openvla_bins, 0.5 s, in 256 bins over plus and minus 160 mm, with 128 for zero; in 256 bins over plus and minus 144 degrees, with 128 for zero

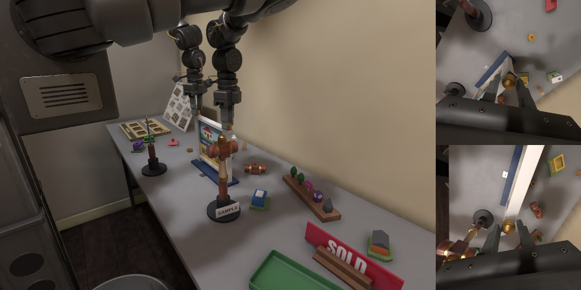R 34 -74 793, 3 92 39, 46 -36 81, 35. L -89 -147 974, 3 92 39, 48 -36 80, 35. Camera 489, -3 -92 -39

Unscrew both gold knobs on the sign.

128 128 128 129 180 150 81 128 128 128 130 181 150 81
